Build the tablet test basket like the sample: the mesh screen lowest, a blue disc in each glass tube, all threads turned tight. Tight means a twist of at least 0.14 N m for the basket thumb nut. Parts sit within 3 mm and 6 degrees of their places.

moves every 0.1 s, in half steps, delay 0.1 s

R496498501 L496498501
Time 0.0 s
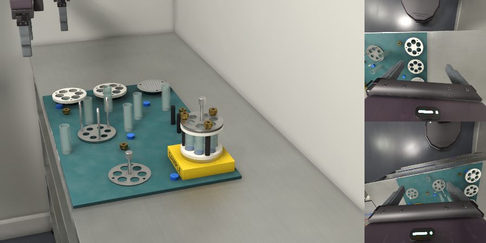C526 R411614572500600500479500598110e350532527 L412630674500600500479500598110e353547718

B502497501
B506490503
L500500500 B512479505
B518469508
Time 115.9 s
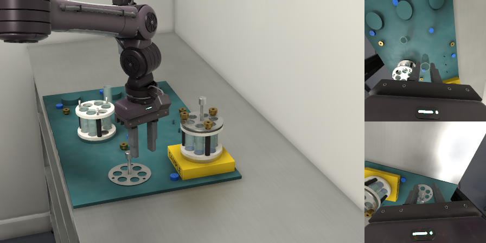C526 R479660529500600500422500438035e434565475 L462643626507600499599492487024e400553671

L442494464499536496500e482484509
L444496463499534496500
L443496466499534498500
L443496466499536496500
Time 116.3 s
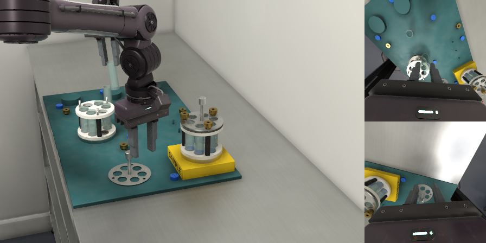C526 R479660529499600500422500438035e434566475 L450642618509599496592490461024e396550674

L443498466497536497500
L443500468497534497500
L448500468497532497500
L461510476499524498500
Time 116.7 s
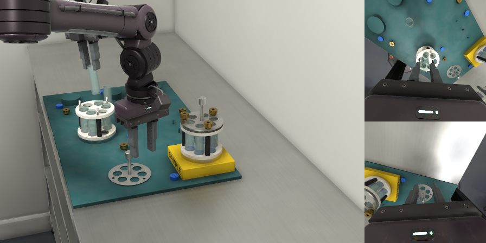C526 R479660529500600500422500438035e434565475 L440642611511599492580487441024e394549676

L475522486500514500500
L487524494498506501500
L494520500e506506498
L497510503
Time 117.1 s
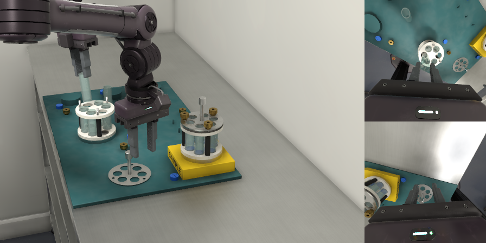C526 R479660528500600500422500438035e434565475 L436647608510599490574486434024e395551676

hold
hold
hold
L498500501
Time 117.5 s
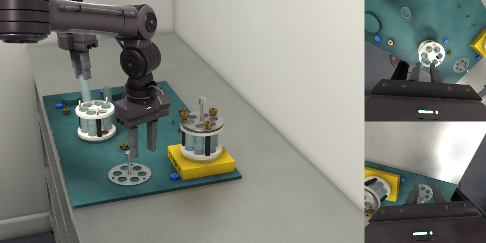C526 R479660529500600500422500438035e434565475 L435648608510599490574486434024e395551676

hold
L496502501
L497506503499500498500
L497508503
L496508501
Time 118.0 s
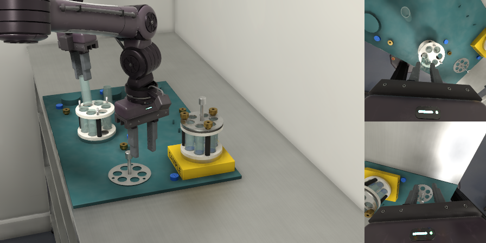C526 R479660529500600500422500438035e434565475 L436649609511599490574486434024e395551676

L496506501
L495502504501500502500
L498502501504500505500
L502504495510500511500
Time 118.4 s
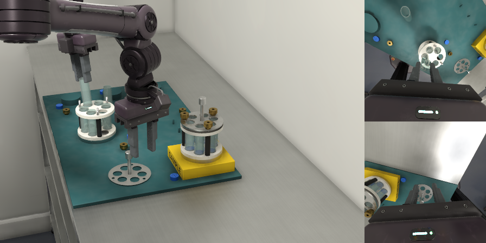C526 R479660529500600500422500438035e434565475 L435650609510599491574487434024e396552675

L504504494513500512500
L505500496507500508500
L500498500503500503500
hold
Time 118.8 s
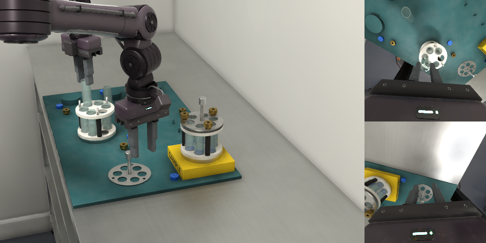C526 R480660528500600500422500438035e434565475 L437651608503600497575496433024e400551669

hold
hold
hold
L497500499
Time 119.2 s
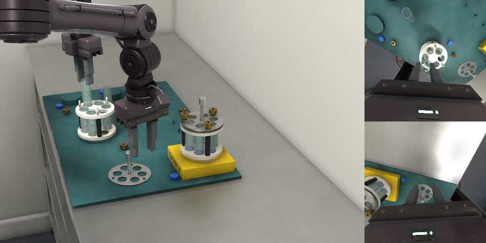C526 R479660529500600500422500438035e434565475 L437651608503600498574497433024e400551669

hold
hold
L498508501501500502500
L497518499503500503500
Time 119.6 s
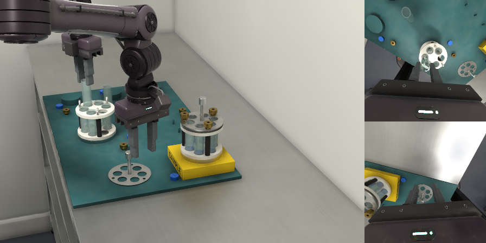C526 R479660528500600500422500438035e434565475 L437651608503600498574497433024e401551668

L499530498503500503500
L500536500
L496540501
L496538501
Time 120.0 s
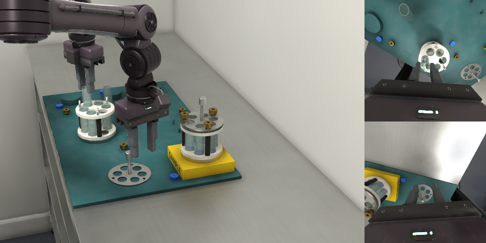C526 R479660528500600500422500438035e434565475 L437657607500600500575500433024e404554666

L496530501
L497522503
L496514501
L498510501
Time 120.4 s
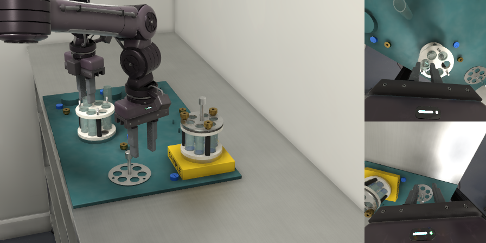C526 R479660529500600500422500438035e434565475 L437665608500600500575500433024e407559665

L498508501
L498506501
Le502496493
hold
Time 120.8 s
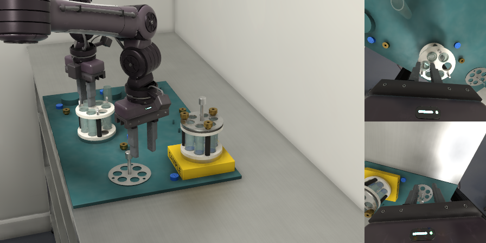C526 R479660529500600500422500438035e434565475 L437667607500600500575500433024e407559665

L496498501
hold
L496498501500500500510
L496498501500500500507
hold
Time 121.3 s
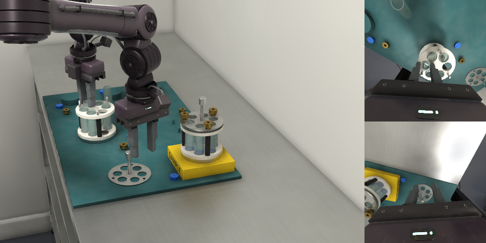C526 R479660529500600500422500438035e434566475 L437666607500600500575500433024e407559665

hold
hold
L499486503
L500474511500500500507
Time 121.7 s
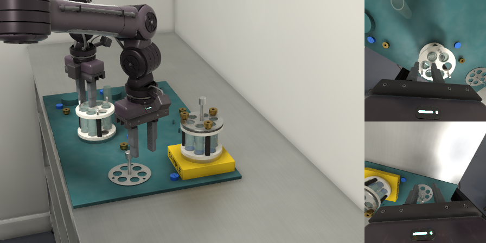C526 R479660529500600500422500438035e434566475 L437666607500600500575500433031e407558665

L506478538
L515488569
L521496586
L523498592
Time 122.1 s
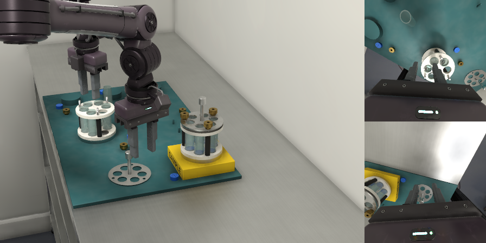C526 R479660528500600500422500438035e434565475 L440662618500600500575500433038e401557673

L522500588
L519500580e476496526
L513500565
L511502552e489512517
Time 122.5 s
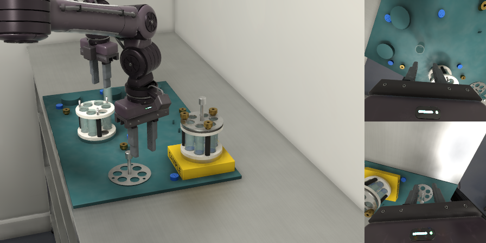C526 R479660529500600500422500438035e434566475 L445662636500600500575500433038e394556680

L505508532e495522517
L502510516e503522509
L500506506
hold
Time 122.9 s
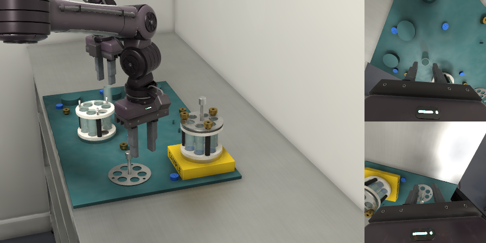C526 R479660529500600500422500438035e434565475 L446664642500600500574500433038e393559682

hold
hold
hold
hold
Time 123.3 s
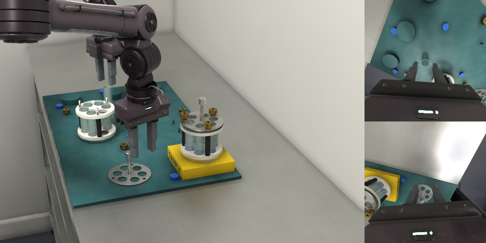C526 R479660529500600500422500438035e434565475 L446664642500600500575500433038e393559683

hold
L499500503
hold
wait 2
L496508500
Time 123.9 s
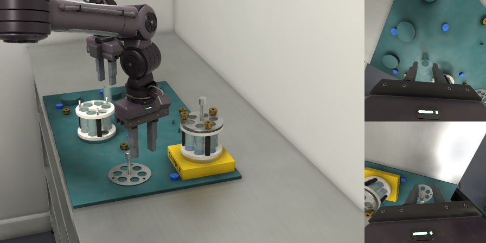C526 R479660529500600500422500438035e434565475 L447664642500600500575500433038e394560682

L496518500
L496522501
L498520501
L498514501
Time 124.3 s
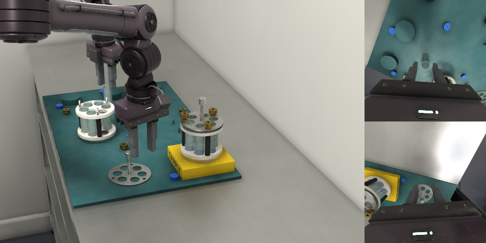C526 R479660529500600500422500438035e434565475 L446668642500600500575500433038e394561682

L498508501
hold
hold
L496498501500500500477
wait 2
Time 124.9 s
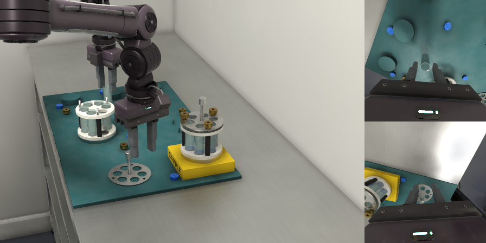C526 R479660529500600500422500438035e434565475 L446670642500600500575500433038e395563682

hold
hold
hold
hold
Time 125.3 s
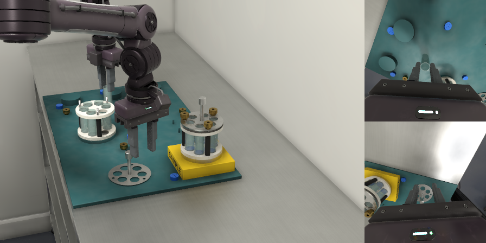C526 R479660529500600500422500438035e434565475 L446670642500600500575500433024e395563682

hold
L498498501
L498488501
L498478501
L496482501
hold
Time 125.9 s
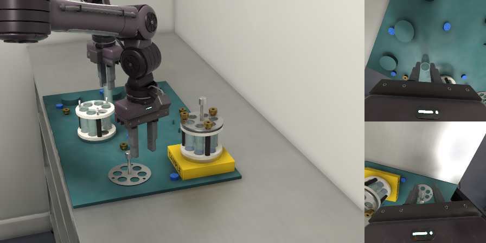C526 R479660529500600500422500438035e434565475 L447667642500600500575500433024e394561682

hold
hold
L498484501
L497462497
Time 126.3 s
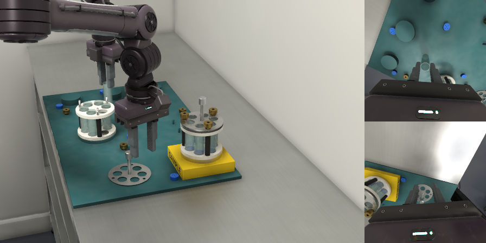C526 R479660529500600500422500438035e434565475 L446666642500600500575500433024e394561683

L498438488
L498424473501500502500
L500424453504500505500e515460460
L503434433506500504500e528462443
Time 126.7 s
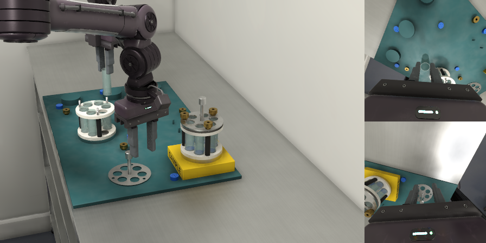C526 R479660529500600500422500438035e434565475 L447653638499600500575501433024e392556682

L505450415507500506500e541474432
L504466407505500507500e547484425
L503478405505500507500e543480414
L503488405505500507500e537480403
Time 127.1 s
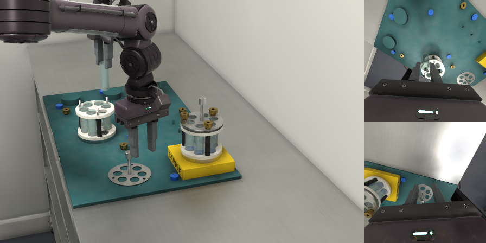C526 R480660528500600500422500438035e434565475 L448643616494600505574508434024e402548663

L502494408504500505500e535492404
L502498414504500505500
L501512440503502503500
L499524468
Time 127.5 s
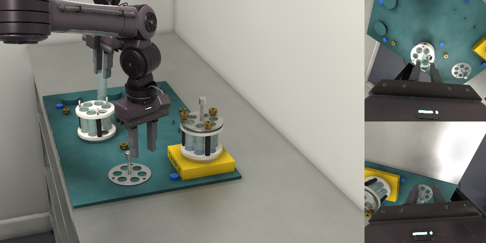C526 R479660528500600500422500438035e434566475 L449643599490599509574513434024e408547647

L498524488500500500500
L496520500
L497510503
hold
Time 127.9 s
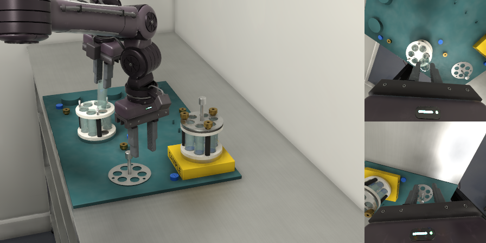C526 R479660529500600500422500438035e434565476 L450648596490599509573514434024e410550643

hold
hold
L498504501
L498510501501500502500
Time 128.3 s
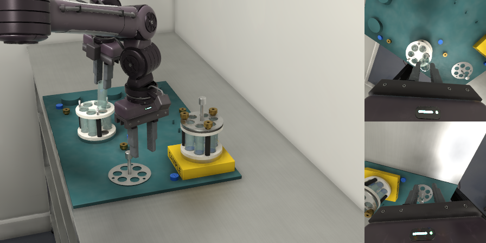C526 R479660528500600500422500438035e434566475 L450648596490599509573514434024e411550643

L496510501
L498504501
L497502499499500498500
L497502499499500496500
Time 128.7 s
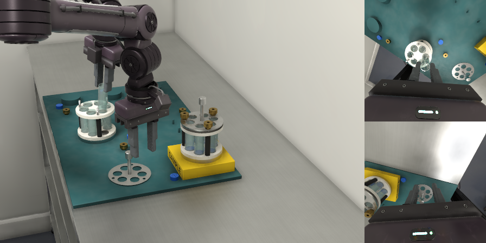C526 R479660529500600500422500438035e434565475 L450650596489599510573515434024e411551642

L493502505492500490500
L489504510486500486500
L490502508490500489500
L495500504494500496500
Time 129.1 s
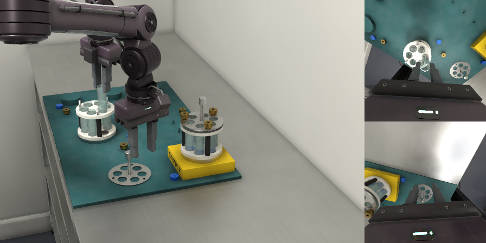C526 R479660529500600500422500438035e434565475 L449651597496600503574505433024e410552649

hold
hold
L496498501
hold
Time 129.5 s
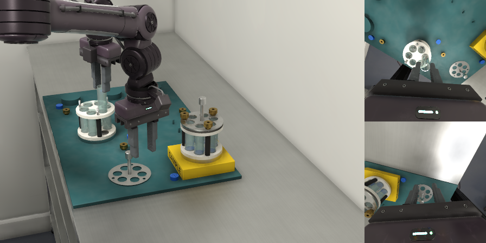C526 R479660528499600500422500438035e434566475 L449651597497600502574504433024e409552651

hold
hold
hold
hold
hold
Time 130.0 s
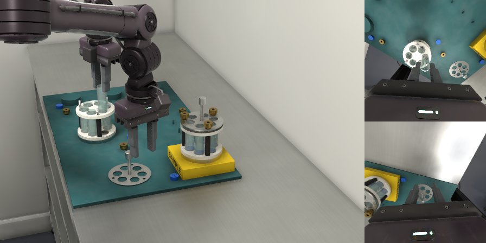C526 R479660529500600500422500438035e434566475 L449651597497600502574503433024e409552652

L495508504499500498500
L493518505499500496500
L495530504
L496538501
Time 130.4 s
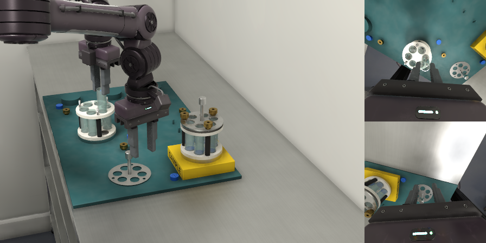C526 R479660529500600500422500438035e434566475 L448654597499600501574502433024e409553653

L498540501
L498538501
L496530501
L496522501
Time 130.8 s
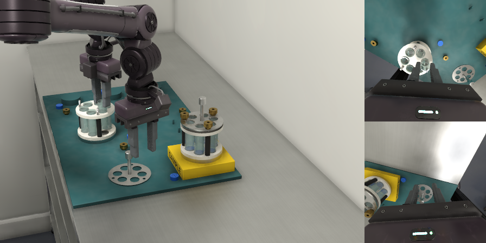C526 R479660529500600500422500438035e434566475 L448663597499600502574502433024e412558652

L496514501
L496510501
L496506501
L496504501
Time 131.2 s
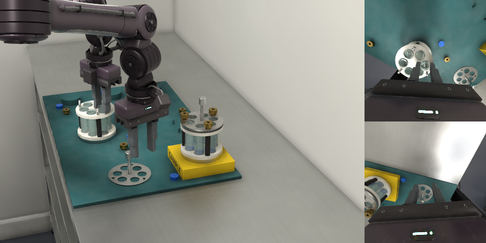C526 R479660529500600500422500438035e434566475 L448666597499600501574502433024e413561652

L498502501
hold
hold
L496498501499500498510
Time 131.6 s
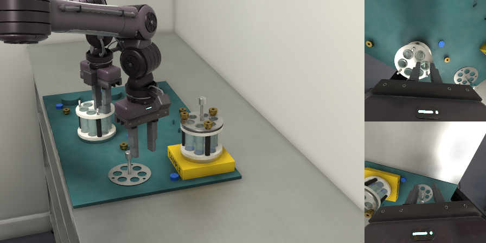C526 R479660529500600500422500438035e434566475 L448666597499600502574502433024e413561652

L496498501499500498507
hold
hold
hold
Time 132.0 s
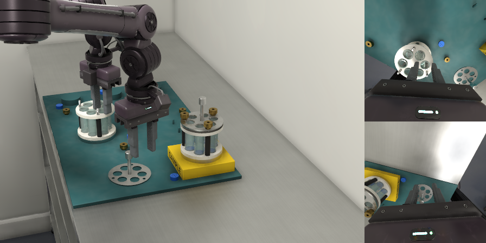C526 R479660529500600500422500438035e434566475 L448666597499600501574501433031e413561652

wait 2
L501486502500502500500e498488494
L507476502500506500500
L527480503500516500500
L546492504498528501500
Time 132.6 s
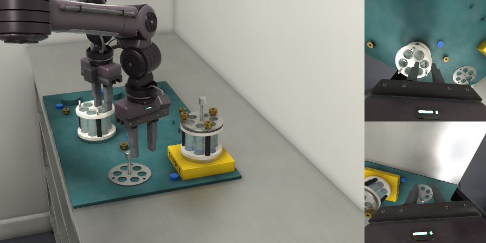C526 R479660529500600500422500438035e434565475 L449664597499600501573501431031e412559651

L559500504497532499500
L559510504499532498500
L546538504499528498500
L533564503497522499500
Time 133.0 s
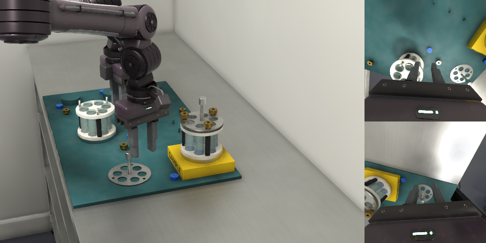C526 R480660529500600500422500438035e434565475 L461664598500600501555501417031e414559645

L516568503
L503558501e514552491
L496542501501500497500e509542497
L496524501
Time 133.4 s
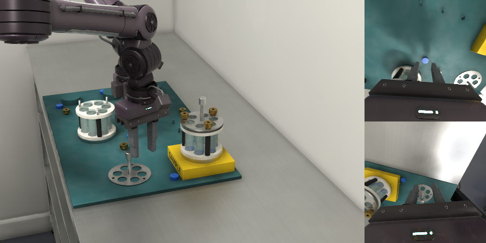C526 R479660529500600500422500438035e434566475 L466679598500600500547500412031e418571642

L496508501500500500500
L496502501
hold
hold
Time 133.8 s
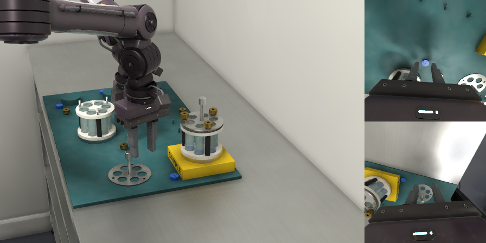C526 R479660529500600500422500438035e434565475 L466681598500600500547500412031e418572642

L498514501
L497528499
L496524500e504534500
L496512501
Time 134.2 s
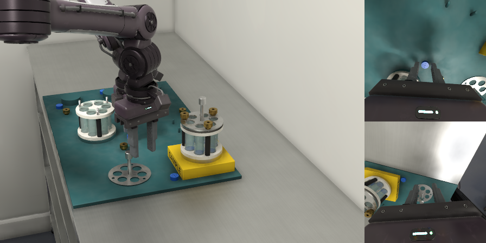C526 R479660529500600500422500438035e434565475 L466685598500600500547500412031e419574641

hold
hold
L496498501500500500480
hold
hold
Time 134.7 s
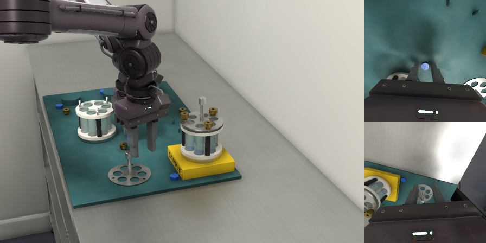C526 R479660529500600500422500438035e434565475 L466686598500600500547500412031e419577642

hold
hold
hold
L496496501
L496482501499500498492
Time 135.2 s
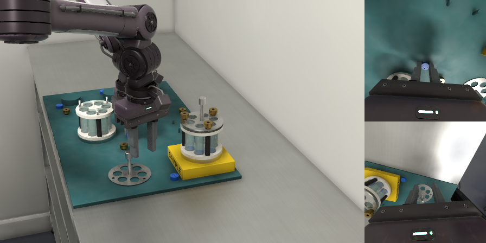C526 R479660529500600500422500438035e434565475 L466686598500600500547500412019e419577642

L496464501
L494440502
L487420505
L476412509498500501500
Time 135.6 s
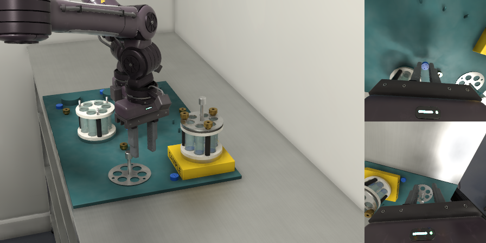C526 R479660529500600500422500438035e434565475 L465674598501600500547499412019e417569646

L462416514496500500500
L439434520493500498500
L422458527492500496500
L415480529492500495500
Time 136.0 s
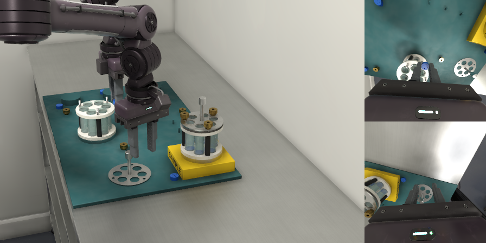C526 R479660528499600500422500438035e434565475 L456661601502600496547496412019e412561655

L416496527490500497500e460494570
L431504521493500498500
L448510515495500498500
L469514509
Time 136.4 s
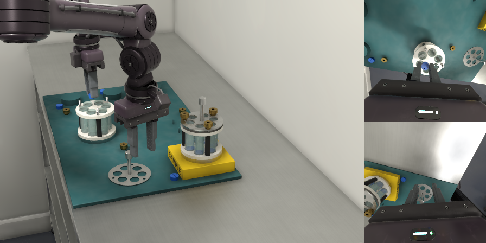C526 R479660529500600500422500438035e434566475 L439660607506599490547488412019e402560673

L487516505
L494510502
hold
hold
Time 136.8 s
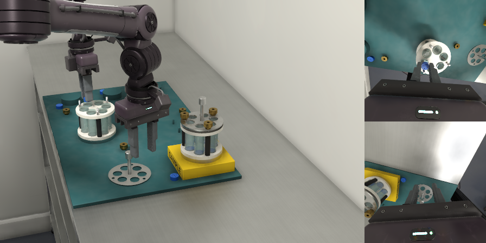C526 R479660529499600500422500438035e434566475 L437663607505599490547488412019e402561674

hold
L497504503
L499508503
L499508503
L496506501
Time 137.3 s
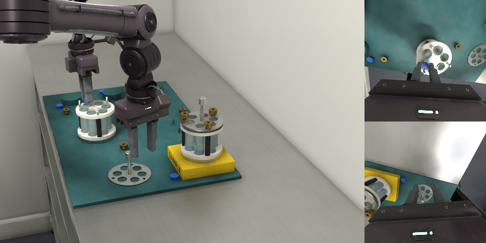C526 R479660529500600500422500438035e434566475 L437664607506599490547488412019e402562674

L494504502
L495502504505500502500
L497502503514500508500
L498502501519500510500
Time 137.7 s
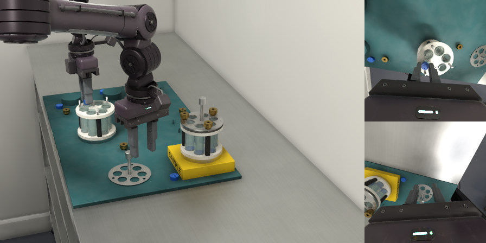C526 R479660529500600500422500438035e434566475 L437665608503600494547493412019e404562671

L497500499513500506500
hold
hold
hold
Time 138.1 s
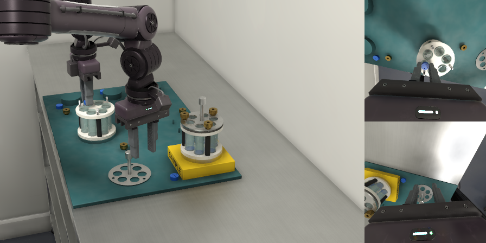C526 R479660528499600500422500438035e434566475 L437665607500600500547500412019e407561666

L497500503500500500500
hold
L497498499500500500510
L497498499
